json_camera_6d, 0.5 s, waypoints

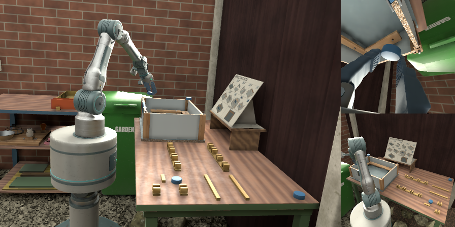R -151 -163 2041, 20 70 68, -76 -33 57, 42. Base. Camera 1312, 7 -97 -23
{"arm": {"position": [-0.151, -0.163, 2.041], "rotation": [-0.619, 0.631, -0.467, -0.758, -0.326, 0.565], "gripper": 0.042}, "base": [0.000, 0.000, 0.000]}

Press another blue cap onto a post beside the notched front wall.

{"arm": {"position": [-0.207, -0.180, 2.113], "rotation": [-0.525, 0.722, -0.452, -0.789, -0.212, 0.577], "gripper": 0.032}, "base": [0.000, 0.000, 0.000]}
